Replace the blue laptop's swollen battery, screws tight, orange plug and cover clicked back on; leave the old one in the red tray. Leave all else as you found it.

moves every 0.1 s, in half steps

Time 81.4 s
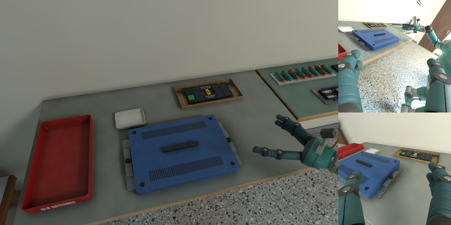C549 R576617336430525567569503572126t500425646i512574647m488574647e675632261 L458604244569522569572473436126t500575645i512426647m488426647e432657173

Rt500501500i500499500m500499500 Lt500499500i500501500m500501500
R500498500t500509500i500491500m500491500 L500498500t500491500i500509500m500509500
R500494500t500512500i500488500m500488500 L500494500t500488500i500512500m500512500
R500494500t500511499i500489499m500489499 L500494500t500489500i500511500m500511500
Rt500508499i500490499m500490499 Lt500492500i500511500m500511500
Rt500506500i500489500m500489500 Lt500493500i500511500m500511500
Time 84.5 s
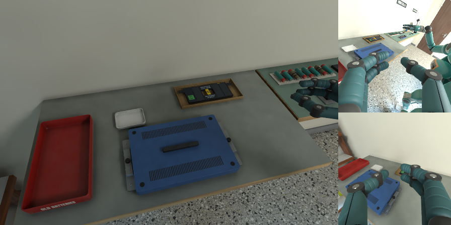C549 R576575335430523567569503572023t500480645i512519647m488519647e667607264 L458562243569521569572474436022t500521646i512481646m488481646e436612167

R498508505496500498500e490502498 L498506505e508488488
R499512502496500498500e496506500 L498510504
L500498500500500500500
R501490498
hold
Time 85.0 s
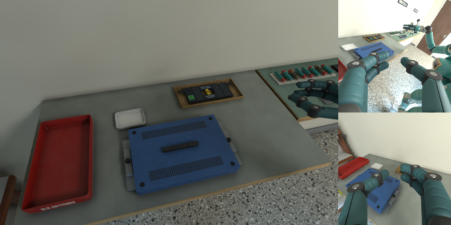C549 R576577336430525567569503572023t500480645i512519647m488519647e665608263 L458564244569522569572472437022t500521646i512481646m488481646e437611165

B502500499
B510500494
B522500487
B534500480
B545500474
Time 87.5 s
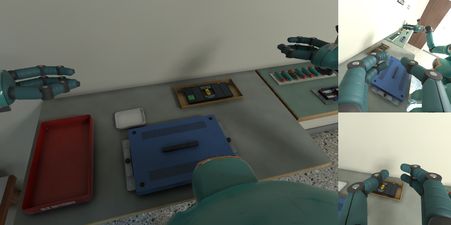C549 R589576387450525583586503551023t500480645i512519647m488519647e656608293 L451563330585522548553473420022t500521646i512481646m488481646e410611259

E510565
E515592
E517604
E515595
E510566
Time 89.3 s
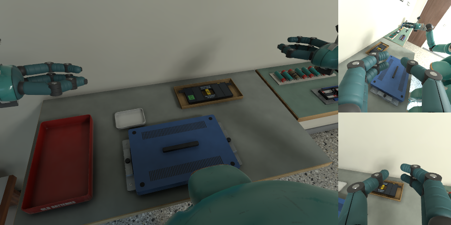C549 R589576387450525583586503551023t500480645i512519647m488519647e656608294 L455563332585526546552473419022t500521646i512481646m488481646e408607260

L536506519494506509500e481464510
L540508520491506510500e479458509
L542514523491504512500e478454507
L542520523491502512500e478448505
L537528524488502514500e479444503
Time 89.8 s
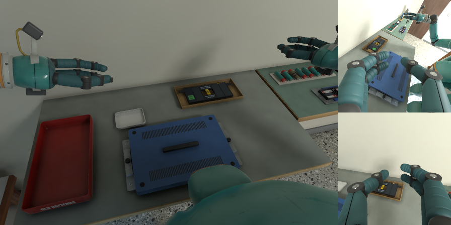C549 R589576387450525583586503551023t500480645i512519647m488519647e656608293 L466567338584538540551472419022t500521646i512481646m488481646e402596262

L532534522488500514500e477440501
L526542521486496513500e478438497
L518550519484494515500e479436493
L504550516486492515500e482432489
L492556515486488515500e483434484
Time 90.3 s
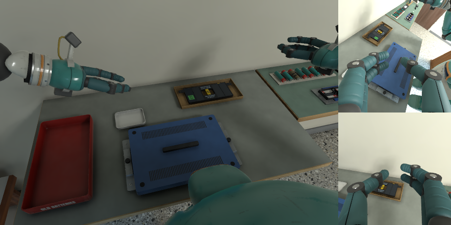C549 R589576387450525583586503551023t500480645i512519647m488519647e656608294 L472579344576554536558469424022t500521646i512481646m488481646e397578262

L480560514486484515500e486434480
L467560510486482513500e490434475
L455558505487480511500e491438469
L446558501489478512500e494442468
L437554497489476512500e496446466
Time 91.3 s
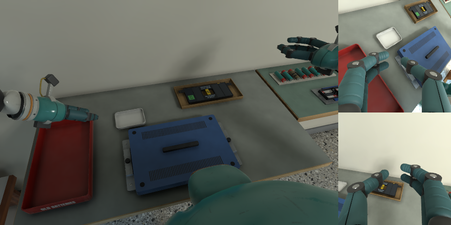C549 R589577387450525583586503551023t500480645i512519647m488519647e656608293 L443607343547574547587470461022t500521646i512481646m488481646e395550245

L444518484497480503500e505476472
L450518484497484503500e504482476
L459516484497486503500
L470510488500490502500
L482506491500494502500
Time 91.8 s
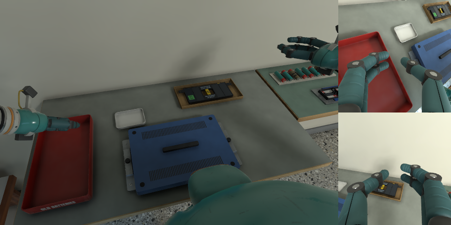C549 R589576387450525583586503551023t500480645i512519647m488519647e656608293 L431612339538576552592472474022t500521646i512481646m488481646e396545238

L493502496
L498502500
hold
L500500500
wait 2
R499498504502500499500
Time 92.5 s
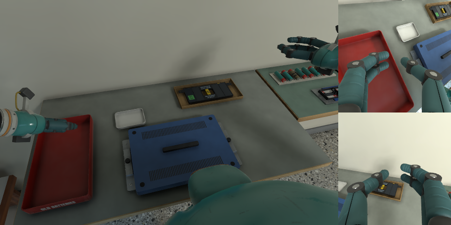C549 R589576387450525583586503551023t500480645i512519647m488519647e656608293 L430612339537577553593472475022t500521646i512481646m488481646e396544238

R496496509507498496500
R490494514512498493500
R487492519519498490500
R484488525526496488500
R477486527531494483500
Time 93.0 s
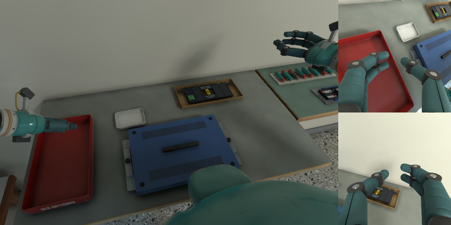C549 R586574392449517585584489553023t500480645i512519647m488519647e654609296 L430612339537577553593472475022t500521646i512481646m488481646e396544238

R472484530536494478500
R466480531542496473500
R457478531547496470500
R446478528551494467500e469514534
R436476523559494463500
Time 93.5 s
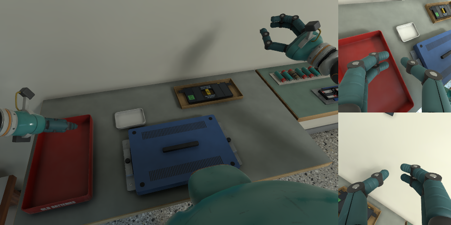C549 R575568400446495584573448544023t500480645i512519647m488520647e649611304 L430612339537577553593472475022t500521646i512481646m488481646e396544238

R424476514566496459500
R413478503571496454500
R401480492576494451500
R386484476583494448500
R377490457589494450500
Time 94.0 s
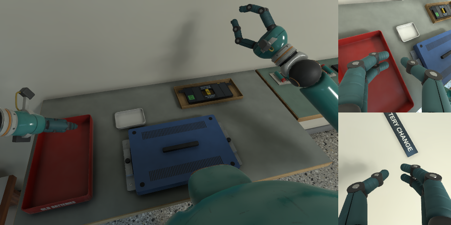C549 R549562399433468567538408493023t500480645i512520647m488520647e639612315 L430612339537577553593472475022t500521646i512481646m488481646e396544238

R367496438597492450500
R361500420605490452500
R360508401612490454500e450482552
R365518386617488459500
R373528372622482464500
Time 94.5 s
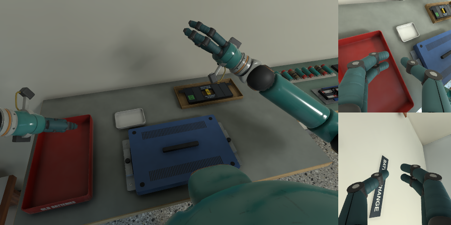C549 R511563374411457518507449414023t500480645i512520647m488520647e624610328 L430612339537577553593472475022t500521646i512481646m488481646e396544238

R382542360629476470500e446458559
R395550350633470479500e442448560
R416554349631464487500e438436559
R437552357627458494500e437426554
R459558373620454499500e438422549
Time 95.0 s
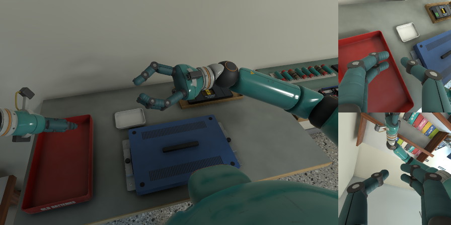C549 R485577333412493453533560427023t500480645i512520647m488520647e608596343 L430612339537577553593472475022t500521646i512481646m488481646e396544238

R477566393613450501500e440418543
R492574418606446504500e442416535
R505578439602444505500e444414527
R515580463595442501500e448418520
R524576485587442499500e449420514
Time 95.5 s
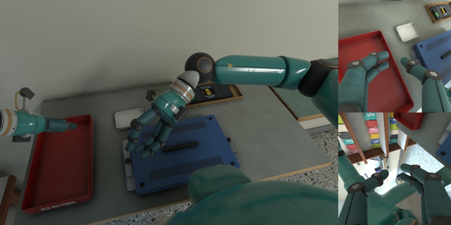C549 R485599312443551435542585530023t500480645i512520647m488520647e592575351 L430612339537577553593472475022t500521646i512481646m488481646e396544238

R529568507581442497500e455422507
R532558522576442494500e456426502
R531546532566446492500e459430498
R533536541558450490500e466436496
R532526547555454487500e468442494
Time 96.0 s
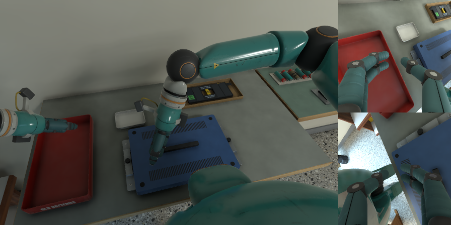C549 R494615319477590462511541591023t500480645i512520647m488520647e582556352 L430612339537577552593472475022t500521646i512481646m488481646e396545238

R527516548547458487500e471448491
R524510545540464487500e476454490
R520502542534470488500e480460491
R518500537528476488500e483470492
R513498530521482491500e487476493
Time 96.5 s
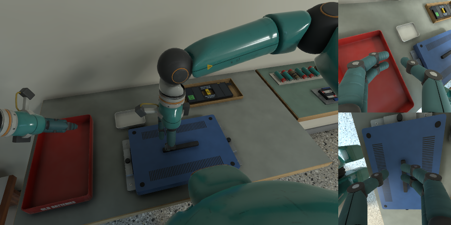C549 R501617332496600493483507598023t500480645i512520647m488520647e576544350 L430612339537577552593472475022t500521646i512481646m488481646e396545238

R509496521514488493500
R505498512509492496500
R502498507505496497500
hold
hold
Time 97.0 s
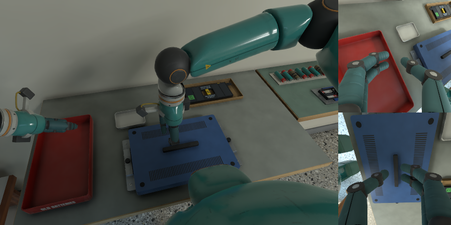C549 R503617336500600500476500597023t500480645i512520647m488520647e575541349 L430612339537577553593472475022t500521646i512481646m488481646e396544238

R500522498t500499500i500501500m500501500 Lt500499500i500501501m500501501
R500546498
R500554500t500499500 Li500501500m500501500
R498546501
R500528500
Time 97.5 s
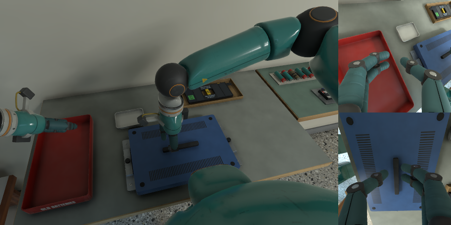C549 R503627336500600500476500597025t500479645i512520647m488520647e573547350 L430612339537577552593472475021t500520646i512482647m488482647e396544238

hold
hold
hold
R500502500
R500504500
R501508502
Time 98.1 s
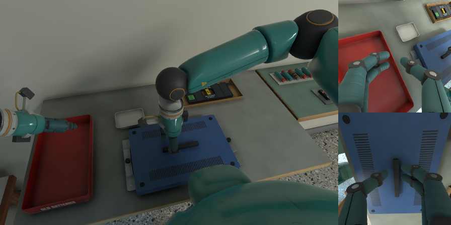C549 R503628336500600500476500597025t500479645i512520647m488520647e573548350 L430612339537577553593472475020t500520646i512482647m488482647e396544238

R501510502500502500500
R501512504
R501512504
R503510503
R503510503
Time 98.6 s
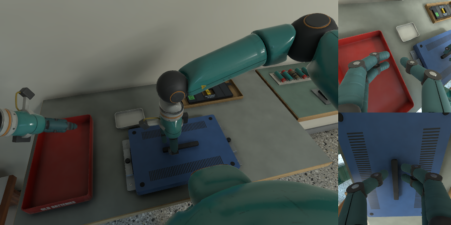C549 R504631337500600500477500597025t500479645i512520647m488520647e573550350 L430612339537577553593472475020t500520646i512482647m488482647e396544238

R501510502
R500512500
R500512500
R500510500
R500510500
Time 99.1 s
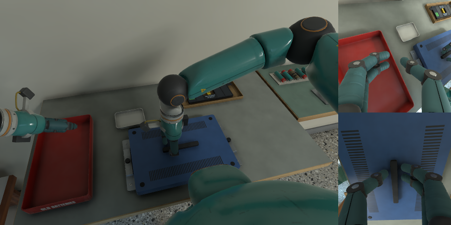C549 R504634337500600500477500597025t500479645i512520647m488520647e573552350 L430612339537577553593472475020t500520646i512482647m488482647e396544238

R500512500
R500512500
R500500500
hold
R500500500
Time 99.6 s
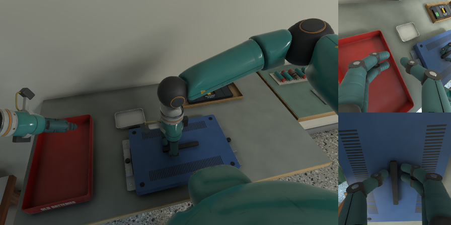C549 R504635337500600500477500597025t500479645i512520647m488520647e573553350 L430612339537577552593472475020t500520646i512482647m488482647e396545238

hold
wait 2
Rt500503500i500496500m500497500
Rt500505500i500495500m500495500
Rt500505500i500494500m500495500
Rt500505500i500494500m500495500
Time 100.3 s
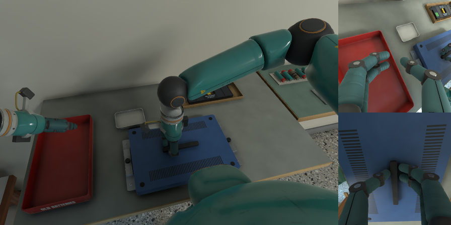C549 R504635337500600500477500597016t500483645i512515647m488516647e573553350 L430612339537577553593472475020t500520646i512482647m488482647e396544238

Rt500505500i500494500m500495500
Rt500499500i500494500m500495500
R500500500t500499500i500499500m500494500
Rt500502499i500498499m500499499
Rt500517493i500488495m500490495
Rt500531483i500477488m500479489
Rt500540473i500468481m500469482
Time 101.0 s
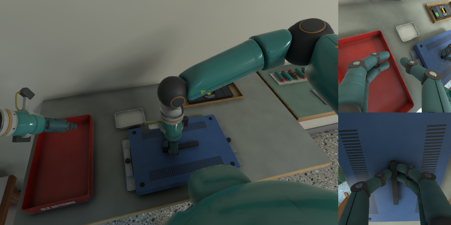C549 R504635337500600500477500597008t500487645i512511647m488511646e573553350 L430612339537577553593472475020t500520646i512482647m488482647e396544238

Rt500538474i500468481
hold
Rt500536475
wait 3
R500494502
R500490502
R500486500
R500488498
R500482498
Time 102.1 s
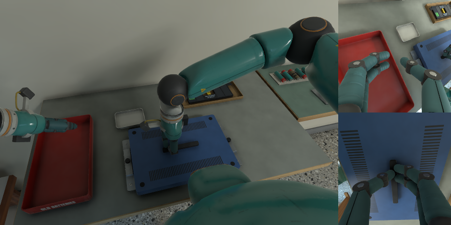C549 R504634337500600500477500597000t500492643i512507645m488507645e573552350 L429612339537577552593472475020t500520646i512482647m488482647e396544238

R500476498
R502470499
R502456500
R500448500
R500454500
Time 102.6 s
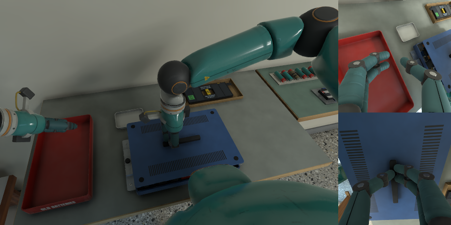C549 R504624337500600500477500597000t500492643i512507645m488507645e575546350 L430612339537577553593472475020t500520646i512482647m488482647e396544238

R500470500
hold
hold
hold
R526500504
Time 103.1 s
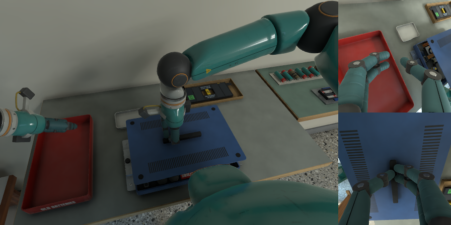C549 R504620337500600500477500597000t500492643i512507645m488507645e576544349 L429612339537577552593472475020t500520646i512482647m488482647e396544238

R555500510
R581500514
R597500516e597488499
R603498517500500500500e603486493
R601498517e604490487
